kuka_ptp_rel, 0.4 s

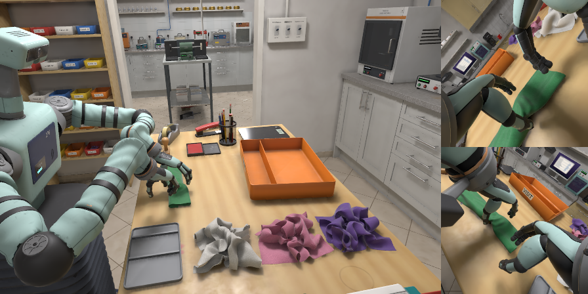R joints 62 60 -41 124 -138 89 -150, 459 -113 967, -19 22 -96, 93 34 -10, 44, tips 13 11 104, 18 68 106, 3 68 105. L joints 80 31 -63 111 70 -111 114, 504 -24 943, 13 -2 -99, -98 17 -13, 66, tips 13 0 104, 17 -79 105, 4 -79 105. Torso joints 215. Base. Camera 555 -868 1448, 11 90 -41, 99 -13 -3

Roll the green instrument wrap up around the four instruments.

R: PTP_REL {A1 -0.87, A2 -2.14, A3 -2.30, A4 -1.21, A5 -2.59, A6 -1.66, A7 0.97}
R: GRIP(44.4)
L: PTP_REL {A1 -1.23, A2 0.00, A3 -0.14, A4 -0.96, A5 -3.57, A6 6.15, A7 -7.09}
L: GRIP(65.9)
